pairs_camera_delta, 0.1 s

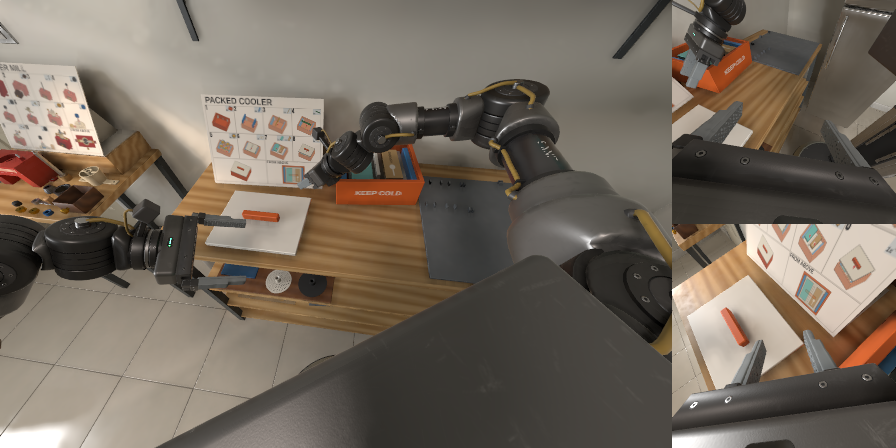R -84 -136 679, -59 13 80, 55 -66 51, 53. L -188 50 434, 87 7 48, 20 85 -49, 110. Base. Camera 599, 0 -61 -79

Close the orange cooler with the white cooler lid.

R: position x=-44 y=+24 z=-4 rotation rx=+0.0 ry=-6.2 rz=-7.2 | L: position x=+1 y=+0 z=+0 | base forward=+0 left=+0 turn_left=+0.0
